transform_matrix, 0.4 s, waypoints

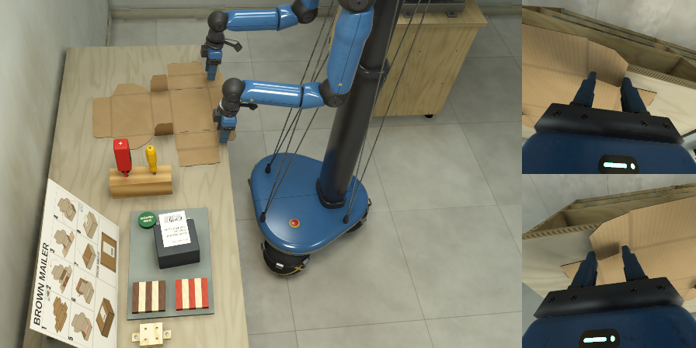R 426 -177 35, 13 8 -99, -3 100 8, 46. L 418 138 33, 13 -8 -99, -1 100 -8, 46. Base. Camera 608 1436 1463, -16 -60 -78, -98 17 7
right matrix: -0.991 -0.027 0.134 0.426 -0.016 0.996 0.082 -0.177 -0.136 0.079 -0.988 0.035; gripper: 0.046
left matrix: -0.991 -0.007 0.133 0.418 -0.018 0.997 -0.078 0.138 -0.132 -0.080 -0.988 0.033; gripper: 0.046
base: 0.000 0.000 0.000

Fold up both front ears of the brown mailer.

right matrix: -0.991 -0.035 0.126 0.426 0.000 0.964 0.267 -0.157 -0.131 0.264 -0.956 0.069; gripper: 0.044
left matrix: -0.991 0.002 0.130 0.420 -0.032 0.964 -0.265 0.118 -0.126 -0.267 -0.955 0.068; gripper: 0.044
